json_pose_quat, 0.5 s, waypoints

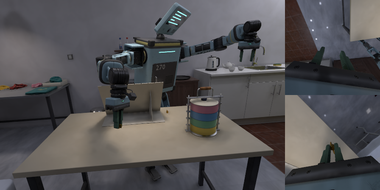R 504 -624 985, 10 -16 -98, 48 -86 19, 14. L 555 324 1191, -8 12 -99, -79 -61 -1, 50. Base. Camera 1058 -834 1287, -82 50 -29, 54 84 -5
{"right": {"position": [0.504, -0.624, 0.985], "rotation": [0.091, 0.963, 0.253, 0.029], "gripper": 0.014}, "left": {"position": [0.555, 0.324, 1.191], "rotation": [0.035, -0.896, 0.439, 0.062], "gripper": 0.050}, "base": [0.000, 0.000, 0.000]}

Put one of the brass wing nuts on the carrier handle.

{"right": {"position": [0.504, -0.626, 0.984], "rotation": [0.089, 0.963, 0.253, 0.025], "gripper": 0.000}, "left": {"position": [0.556, 0.321, 1.191], "rotation": [0.030, -0.895, 0.440, 0.065]}, "base": [0.030, 0.000, -0.224]}
